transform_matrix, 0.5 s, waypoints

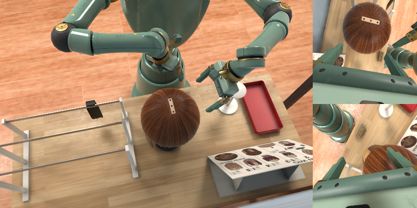R 398 -70 362, -3 27 -96, 73 67 16, 110. L 554 22 429, 0 -50 -87, -100 0 0, 110. Base. Camera 920 -231 1205, -42 9 -90, 20 98 0
right matrix: -0.685 0.728 -0.031 0.398 0.696 0.666 0.268 -0.070 0.216 0.162 -0.963 0.362; gripper: 0.110
left matrix: -0.003 -1.000 0.004 0.554 -0.869 0.000 -0.495 0.022 0.495 -0.005 -0.869 0.429; gripper: 0.110
base: 0.000 0.000 0.000

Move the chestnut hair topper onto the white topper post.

right matrix: -0.385 0.922 -0.042 0.442 0.848 0.371 0.379 -0.134 0.365 0.111 -0.925 0.422
left matrix: -0.002 -1.000 0.004 0.554 -0.869 0.000 -0.495 0.022 0.495 -0.004 -0.869 0.429
